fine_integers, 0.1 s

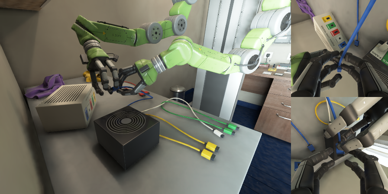R 645 -158 165, 14 64 -76, 0 76 65, 33, tips 19 -23 146, 18 26 146, -18 21 146, -18 -21 146. L 596 -156 153, 60 -62 -51, 3 66 -75, 0, tips 19 8 146, 18 -8 146, -18 -11 143, -18 12 143. Base. Camera 872 231 325, -67 -62 -41, -68 74 -2
64514,-15766,16487,742,28266,10361,3297,1879,-2338,14631,1842,2560,14641,-1842,2088,14592,-1842,-2091,14599,59576,-15580,15278,-3116,22878,-10593,0,1872,771,14623,1842,-794,14636,-1842,-1086,14284,-1842,1170,14314,0,0,0

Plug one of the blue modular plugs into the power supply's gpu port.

64337,-16463,17296,557,28239,10249,3127,1879,-2348,14677,1842,2411,14678,-1842,2282,14648,-1842,-2286,14660,59576,-15578,15261,-3119,22886,-10590,0,1869,756,14620,1842,-842,14652,-1842,516,13484,-1842,-457,13498,2,2,0
